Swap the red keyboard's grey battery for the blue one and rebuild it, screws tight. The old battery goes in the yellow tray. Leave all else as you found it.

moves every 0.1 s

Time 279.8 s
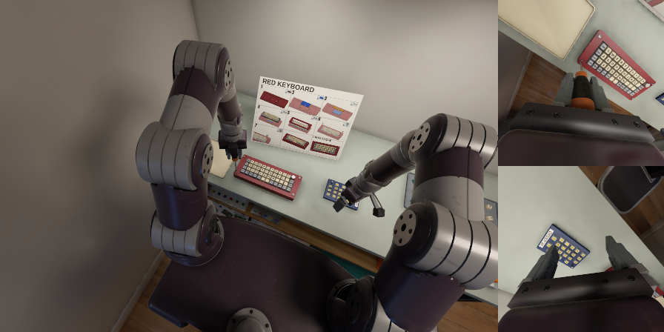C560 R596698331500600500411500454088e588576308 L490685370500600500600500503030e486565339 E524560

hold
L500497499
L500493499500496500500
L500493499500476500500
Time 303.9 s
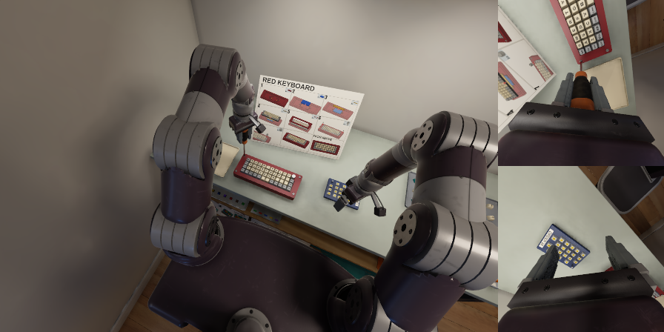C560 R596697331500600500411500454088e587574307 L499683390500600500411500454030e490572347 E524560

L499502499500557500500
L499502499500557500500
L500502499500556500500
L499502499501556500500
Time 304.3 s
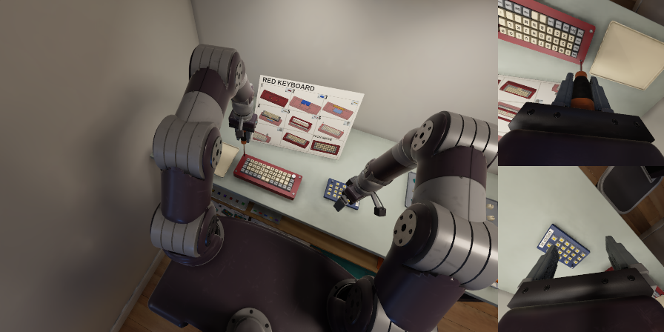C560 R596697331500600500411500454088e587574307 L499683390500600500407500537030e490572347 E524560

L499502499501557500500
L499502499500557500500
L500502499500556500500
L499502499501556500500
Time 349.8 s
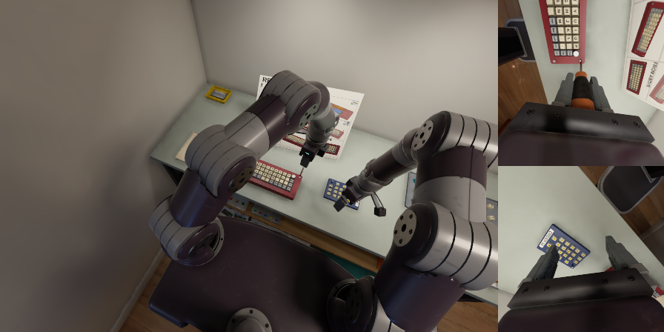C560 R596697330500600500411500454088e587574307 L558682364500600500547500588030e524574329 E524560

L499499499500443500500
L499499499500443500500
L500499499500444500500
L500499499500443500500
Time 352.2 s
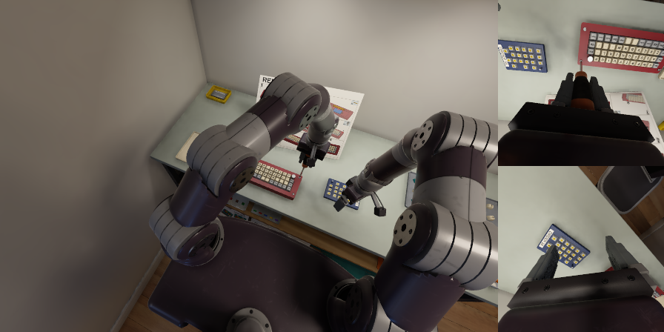C560 R596697331500600500411500454088e587574307 L558683364500600500417500556030e524576330 E524560

L499502500500558500500
L499502499500558500500
L499502499500558500500
L498502499500558500500
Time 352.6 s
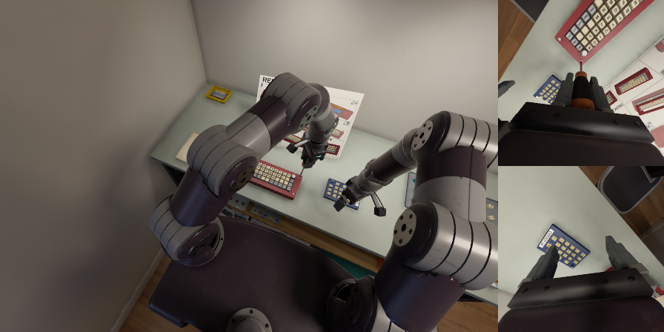C560 R596697331500600500411500454088e587574307 L558683364500600500490500599030e524576330 E524560

L498502499500558500500
L498502499501558500500
L499502499501558500500
L499502500500558500500
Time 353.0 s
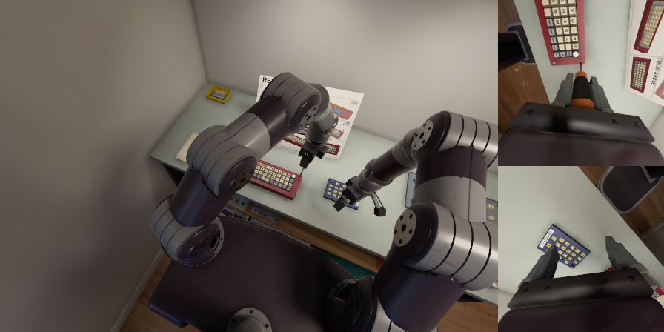C560 R596697331500600500411500454088e587574308 L558683364500600500569500572030e524576330 E524560

L499502500500558500500
L499502500501558500500
L499502499501558500500
L499502500501558499500
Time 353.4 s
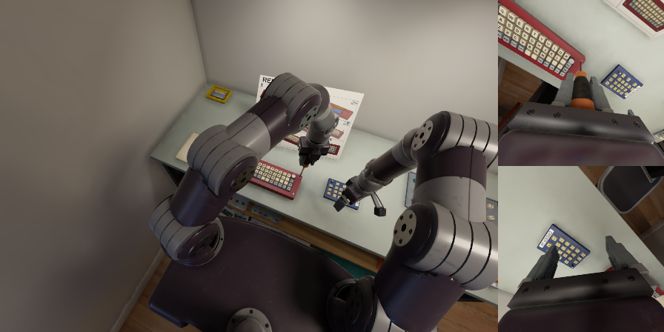C560 R596697331500600500411500454088e587574308 L558683364500600500600500493030e524576330 E524560

L499502500500554499500
L499502500500534500500
L499502499501513500500
hold
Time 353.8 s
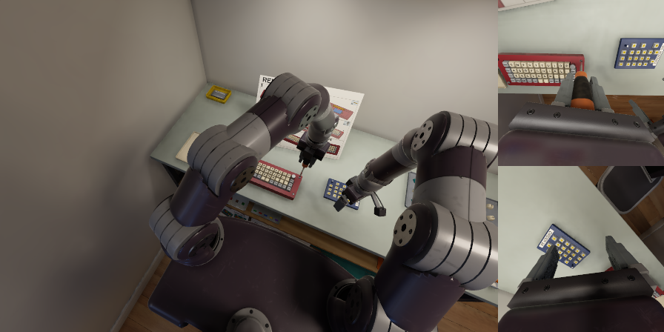C560 R596697331500600500411500454088e587574307 L558683364500600500583500445030e524576330 E524560

hold
L499497500
L499494500500496500500
L499493500500476500500
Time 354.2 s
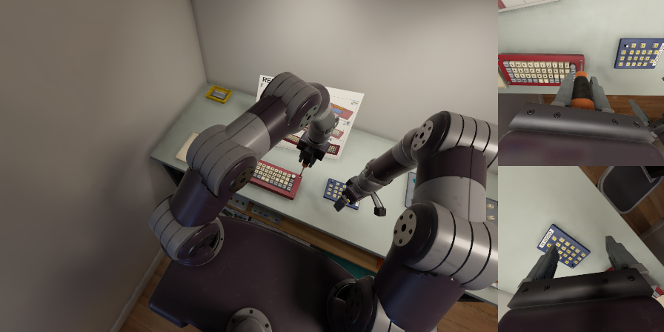C560 R596697330500600500411500454088e587574307 L558682364500600500585500447030e524575330 E524560

L499496499500455500500
L499498498500445500500
L499499499500443500500
L499499499500443500500
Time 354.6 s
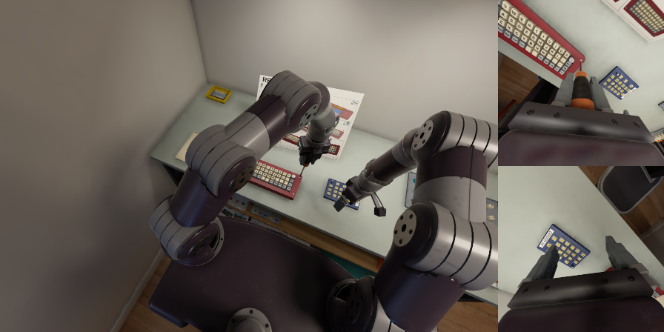C560 R596697330500600500411500454088e587574307 L558682364500600500598500521030e524575330 E524560

L499499499500443500500
L499499499500443500500
L499499499500443500500
L499499499500443500500
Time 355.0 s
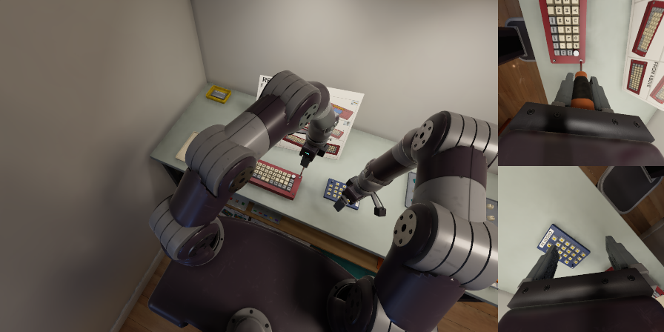C560 R596697330500600500411500454088e587574307 L558682364500600500547500588030e524575329 E524560

L499499499500443500500
L499499499500443500500
L499499499500444500500
L499499499500444500500
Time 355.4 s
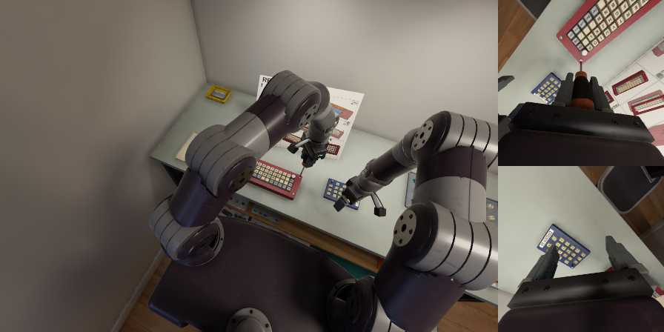C560 R596697330500600500411500454088e587574307 L558682364500600500463500593030e524574329 E524560

L499499499500443500500
L499499499500443500500
L499499499500443500500
L499499499500443500500
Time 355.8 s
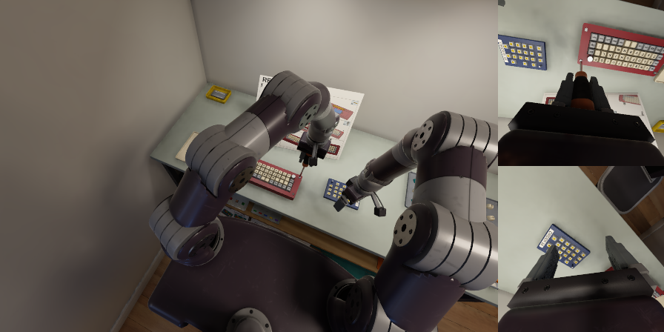C560 R596697330500600500411500454088e587574307 L558682364500600500405500532030e524575329 E524560

L499499499500443500500
L499499500500443500500
L499499500500443500500
L499499499501443499500
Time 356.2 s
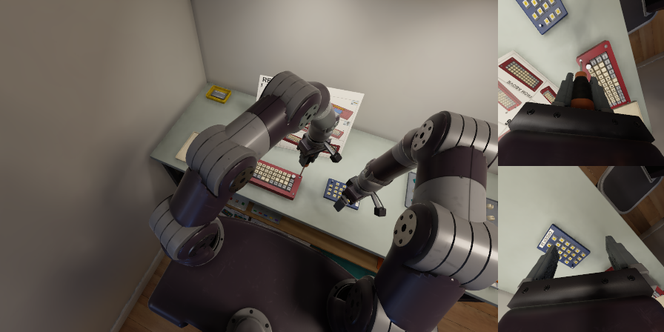C560 R596697330500600500411500454088e587574307 L558682364499600499415499448030e524575330 E524560

L499499499501447499500
L499503499500467500500
L499507499500492500500
L499505499500522500500
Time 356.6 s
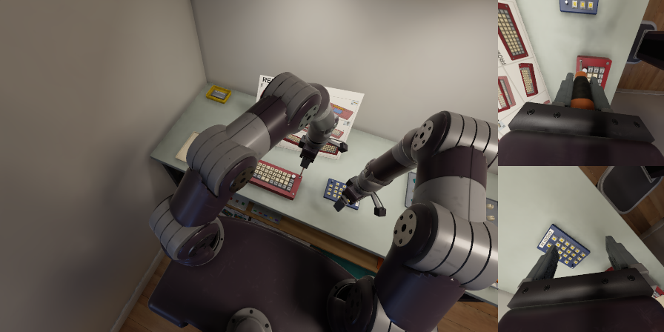C560 R596697330500600500411500454088e587574307 L558683364500600500450500413030e524576330 E524560

L499502499500546500500
L499502499500556500500
L499502499500558500500
L499502499500558500500
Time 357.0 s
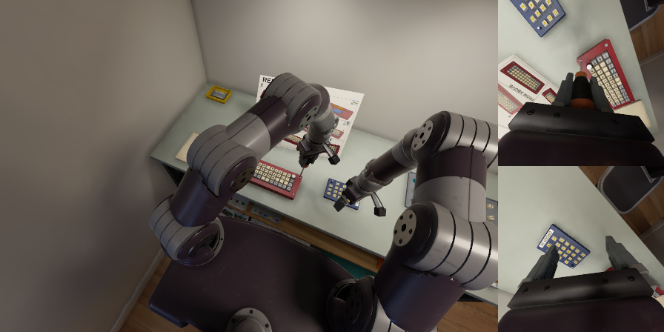C560 R596697331500600500411500454088e587574307 L558683364500600500404500472030e524576330 E524560

L499502499500558500500
L499502499500558500500
L499502499500558500500
L499502499500558500500
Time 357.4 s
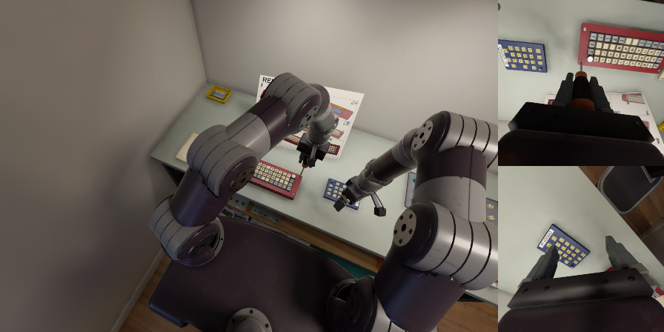C560 R596697331500600500411500454088e587574307 L558683364500600500417500556030e524576330 E524560

L498502499500558500500
L498502499500559500500
L499502499500559500500
L499502499500558500500
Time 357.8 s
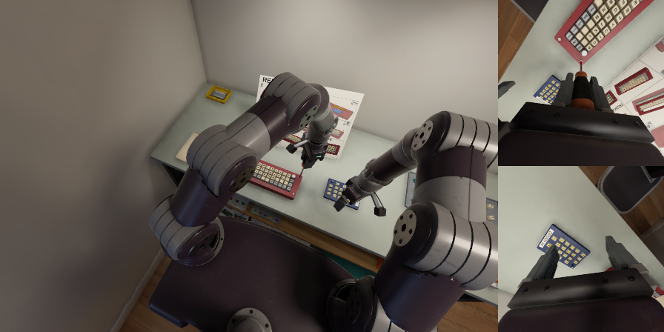C560 R596697331500600500411500454088e587574307 L558683364500600500490500599030e524576330 E524560

L499502499500558500500
L499502499500558500500
L499502499500558500500
L498502499500558500500
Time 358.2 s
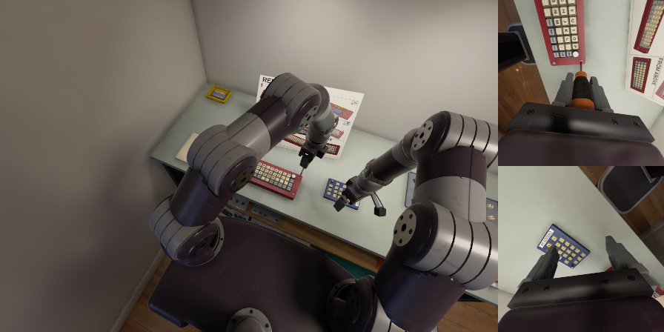C560 R596697331500600500411500454088e587574307 L558683364500600500570500572030e524576330 E524560

L498502499501558500500
L499502499501558500500
L499502500500558500500
L499502500500558500500
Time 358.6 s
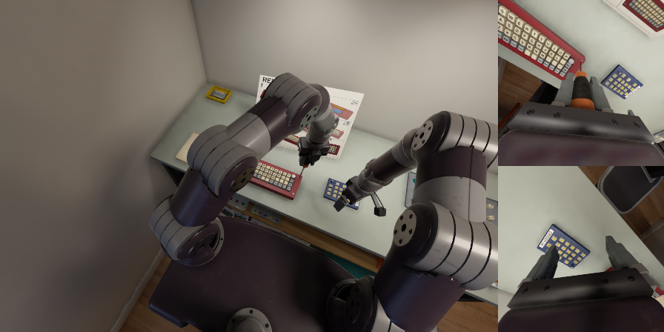C560 R596697331500600500411500454088e587574308 L558684364500600500600500493030e524576330 E524560

L498502500500554499500
L499502499501534499500
L499502499501513500500
hold
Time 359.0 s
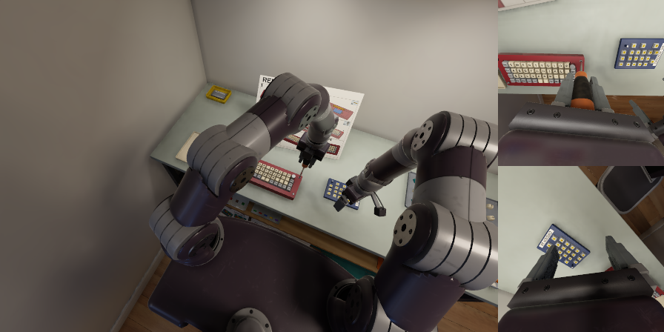C560 R596697331500600500411500454088e587574308 L558684364500600500583500445030e524576330 E524560

hold
L499497500
L499494499500497500500
L499493499500478500500
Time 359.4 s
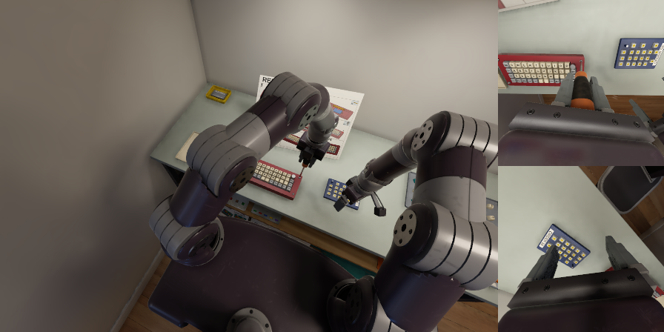C560 R596697330500600500411500454088e587574307 L558683364500600500584500446030e524575330 E524560

L499496499500458500500
L499498499500449500500
L499499499501447500500
L499499499501447500500
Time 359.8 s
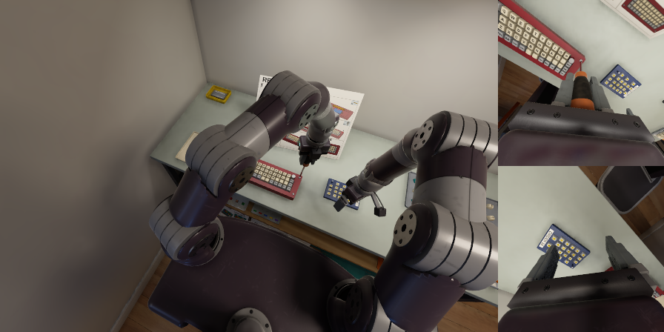C560 R596697330500600500411500454088e587574307 L558682364500600500599500515030e524575329 E524560

L499499499500448500500
L498499499500448500500
L498499499500447500500
L499499499500447500500
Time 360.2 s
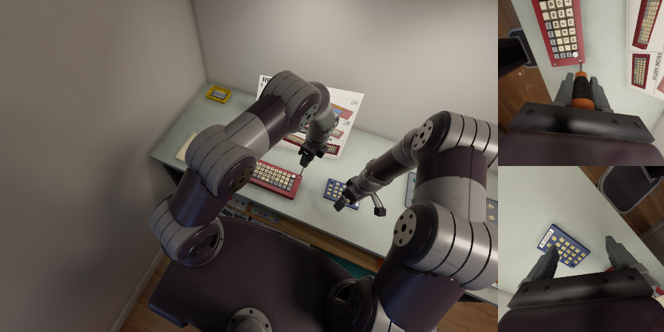C560 R596697330500600500411500454088e587574307 L558682364500600500558500582030e524574329 E524560

L499499499500448500500
L499499499500448500500
L499499500500447500500
L499499500500447500500
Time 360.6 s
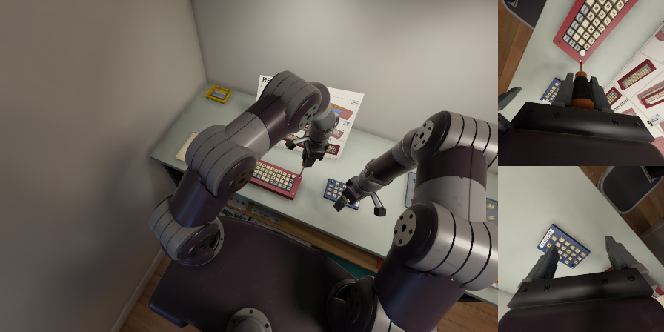C560 R596697330500600500411500454088e587574307 L558682364500600500481500598030e524575329 E524560

L499499499500447500500
L500499499500447499500
L500500499500451499500
L499503499500470500500
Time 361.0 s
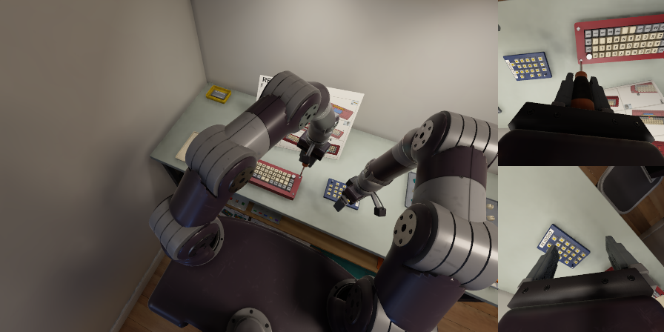C560 R596697330500600500411500454088e587574307 L558682364500600500417500556030e524575330 E524560

L499507499500494500500
L499505499500521500500
L499502499500542500500
L498502499500552500500
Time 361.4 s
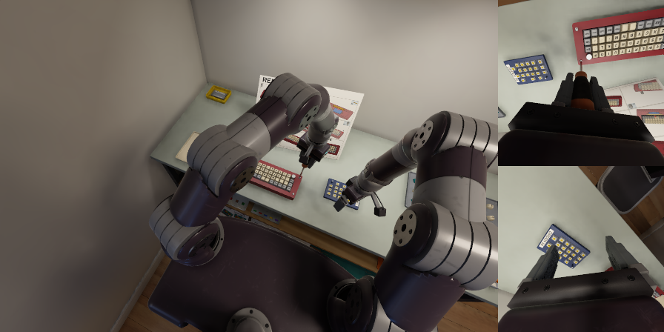C560 R596697330500600500411500454088e587574307 L558684364500600500433500574030e524576330 E524560

L498502499500554500500
L498502499500554500500
L499502499500554500500
L499502499500554500500
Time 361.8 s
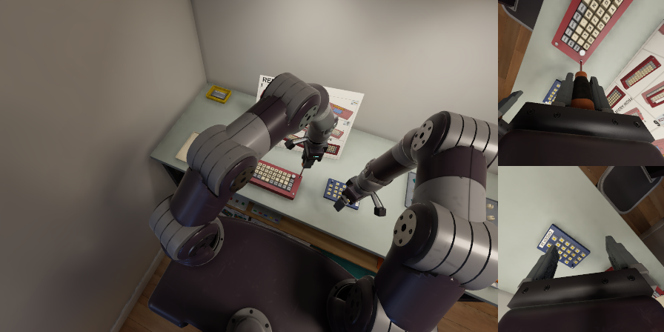C560 R596697331500600500411500454088e587574307 L558684364500600500507500600030e524576330 E524560

L499502499500554500500
L498502499501554500500
L498502499501554500500
L499502499500554500500
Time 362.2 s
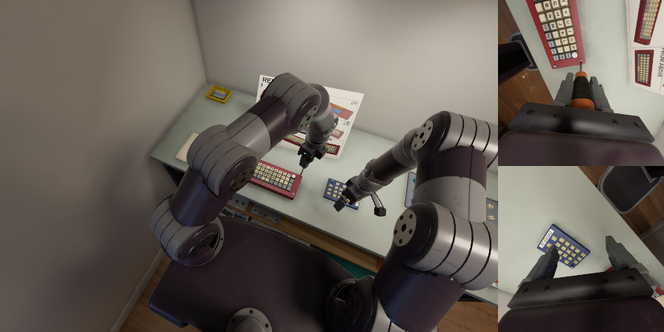C560 R596697331500600500411500454088e587574308 L558684364500600500577500564030e524576330 E524560

L499502500500554500500
L499502500500555500500
L498502499501551499500
L498502499501532499500
